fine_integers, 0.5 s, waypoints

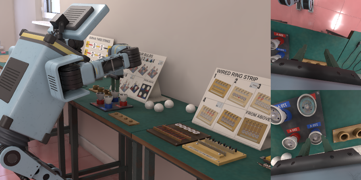R 509 52 82, 0 1 -100, 7 100 1, 38. L 372 259 133, 0 0 -100, 7 100 0, 60. Base. Camera -689 -1739 603, 58 78 -24, 80 -60 1
50897,5232,8245,-1104,-31359,-112,3760,37183,25891,13286,1080,31361,-27,5975,0,0,0

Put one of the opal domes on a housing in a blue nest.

54077,1198,10546,-1113,-31356,-307,6760,37157,25886,13313,1082,31362,-26,5975,7,4,-1
